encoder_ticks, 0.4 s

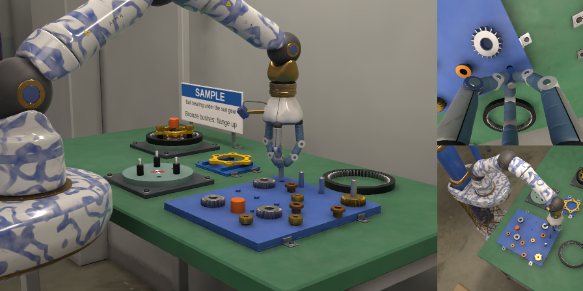R joints 0 50 -12 72 11 58 -42, 631 -67 884, 0 0 -100, 87 49 0, 6, tips 0 -9 146, 10 7 146, -10 6 146. Torso joints 526. Base. Camera -350 -1003 1223, 63 74 -22, 76 -65 0
2049,2621,1917,2870,2170,2712,1568,6,0,-9,146,10,7,146,-10,6,146,526,0,0,2048

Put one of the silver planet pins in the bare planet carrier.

1957,2515,1893,3003,2173,2688,1621,0,0,5,137,-9,-5,133,9,-6,133,526,0,0,2048
